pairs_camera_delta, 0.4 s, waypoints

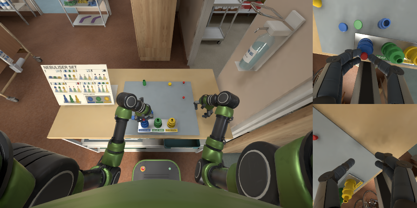R 287 48 806, 0 49 87, 70 62 -35, 47, tips 0 -33 145, 12 31 146, -12 32 147. L -77 94 773, -5 50 86, 100 -3 7, 16, tips 0 17 145, 12 -16 146, -12 -16 146. Base. Head 0 60. Camera 1652, 0 -50 -87

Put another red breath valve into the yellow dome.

R: position x=-32 y=-56 z=+37 rotation rx=-0.1 ry=-0.3 rz=-0.5 grip=-14 thumb thumb_x=+0 thumb_y=+7 thumb_z=+0 index index_x=+0 index_y=-5 index_z=+0 middle middle_x=+0 middle_y=-7 middle_z=+0 | L: position x=-58 y=-32 z=-27 rotation rx=+0.3 ry=-4.8 rz=-9.4 grip=+17 thumb thumb_x=+0 thumb_y=+9 thumb_z=+1 index index_x=+0 index_y=-8 index_z=+0 middle middle_x=+0 middle_y=-8 middle_z=+1 | base forward=+0 left=+1 turn_left=+0.0 | head pan=-0.1 tilt=+0.0
